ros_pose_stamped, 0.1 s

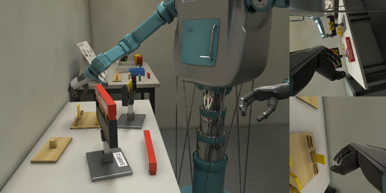R 504 -404 904, -25 -63 -74, 95 -31 -6, 18, tips 15 30 125, 21 63 125, 4 64 125. L 237 342 944, 82 4 -58, -17 97 -17, 33, tips 15 -23 124, 21 -71 125, 4 -71 125. Base. Camera 968 765 1216, -57 -78 -26, -80 59 -1
right_pose: {position: {x: 0.5040, y: -0.4043, z: 0.9041}, orientation: {x: 0.747, y: 0.556, z: -0.310, w: 0.190}}
right_gripper: {position: 0.0179}
right_thumb: {thumb_x: 0.0149, thumb_y: 0.0303, thumb_z: 0.1247}
right_index: {index_x: 0.0215, index_y: 0.0628, index_z: 0.1252}
right_middle: {middle_x: 0.0042, middle_y: 0.0635, middle_z: 0.1254}
left_pose: {position: {x: 0.2366, y: 0.3421, z: 0.9438}, orientation: {x: -0.115, y: 0.881, z: -0.037, w: 0.458}}
left_gripper: {position: 0.0334}
left_thumb: {thumb_x: 0.0153, thumb_y: -0.0228, thumb_z: 0.1243}
left_index: {index_x: 0.0207, index_y: -0.0710, index_z: 0.1252}
left_middle: {middle_x: 0.0038, middle_y: -0.0713, middle_z: 0.1254}
base: {forward: 0.0000, left: 0.0000, turn_left: 0.000}

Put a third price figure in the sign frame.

right_pose: {position: {x: 0.5106, y: -0.4161, z: 0.8891}, orientation: {x: 0.786, y: 0.470, z: -0.351, w: 0.198}}
right_gripper: {position: 0.0184}
right_thumb: {thumb_x: 0.0149, thumb_y: 0.0296, thumb_z: 0.1247}
right_middle: {middle_x: 0.0043, middle_y: 0.0631, middle_z: 0.1255}
left_pose: {position: {x: 0.2364, y: 0.3421, z: 0.9436}, orientation: {x: -0.115, y: 0.880, z: -0.037, w: 0.458}}
left_gripper: {position: 0.0337}
left_thumb: {thumb_x: 0.0155, thumb_y: -0.0229, thumb_z: 0.1243}
left_index: {index_x: 0.0207, index_y: -0.0708, index_z: 0.1252}
left_middle: {middle_x: 0.0038, middle_y: -0.0715, middle_z: 0.1253}
base: {forward: 0.0001, left: 0.0001, turn_left: 0.000}
